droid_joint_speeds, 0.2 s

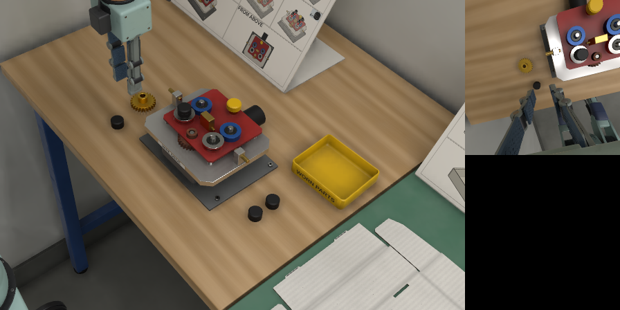R joints -17 15 15 103 -4 62 26, 424 224 141, 1 1 -100, 12 -99 -1, 34. Torso joints 284. Base. Camera 56 -583 939, 40 52 -75, 83 -56 6

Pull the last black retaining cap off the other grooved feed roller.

[0.38, 0.06, -0.17, -0.24, 0.04, 0.17, -0.57, 0.76, 0.000, 0.000, 0.000, 0.00]
